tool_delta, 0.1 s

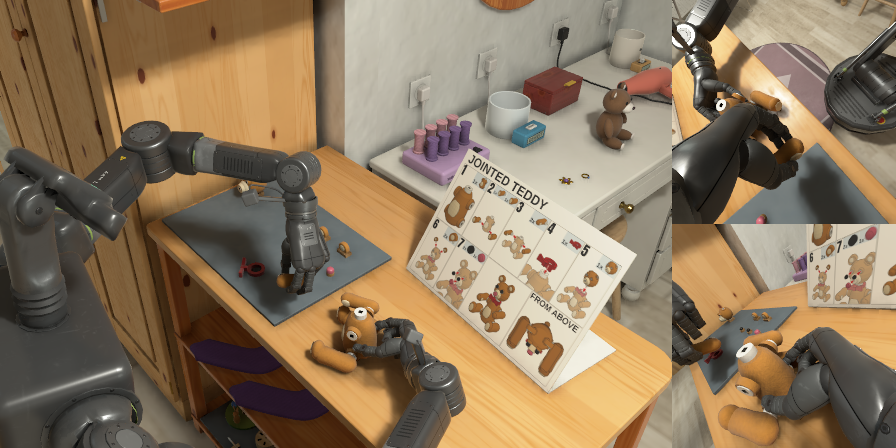R 57 986 937, -81 40 43, 46 -4 89, 31, tips 20 12 125, 15 72 125, 7 45 63, -10 43 56, -22 42 51. L -96 915 1025, -28 94 19, -43 -30 85, 22, tips 15 -28 124, 24 -66 125, 6 -66 125, -10 -43 56, -22 -42 51. Base. Camera 1028, 0 61 80, 100 1 0

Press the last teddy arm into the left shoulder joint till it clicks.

R500500500500500500485t500521497i503480495m500500500r500500500l500500500 L503478497505490518485t502482494i499510497m499509496r500500500l501500501 B500500500
